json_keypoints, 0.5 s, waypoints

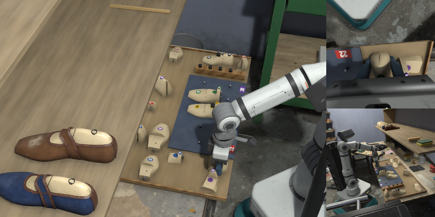R 157 356 26, 0 0 -100, -76 64 0, 44. Base. Camera -676 995 1293, 64 -33 -70, -46 -89 0
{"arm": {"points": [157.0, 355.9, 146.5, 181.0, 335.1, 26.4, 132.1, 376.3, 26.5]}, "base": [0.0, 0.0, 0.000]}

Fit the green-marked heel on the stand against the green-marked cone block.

{"arm": {"points": [179.1, 333.3, 176.5, 199.4, 315.7, 56.4, 158.0, 350.6, 56.5]}, "base": [-0.1, 0.0, 0.000]}
